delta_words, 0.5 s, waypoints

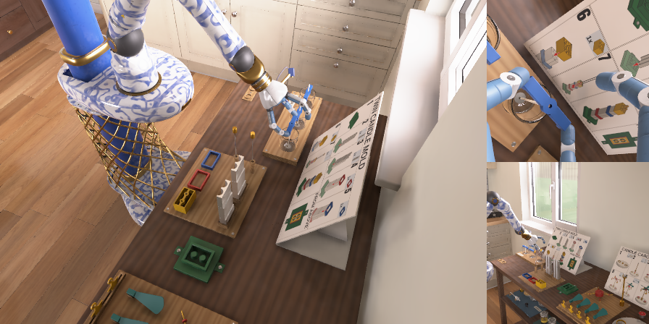R 160 706 729, 67 69 -27, -3 -34 -94, 81, tips 0 -53 146, 36 21 146, -43 25 147. Base. Camera 849, 0 78 63, 100 0 0

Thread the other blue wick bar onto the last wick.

R left 1 down 35 near 1 close 15t500506499i500500500m505493499 B500500500
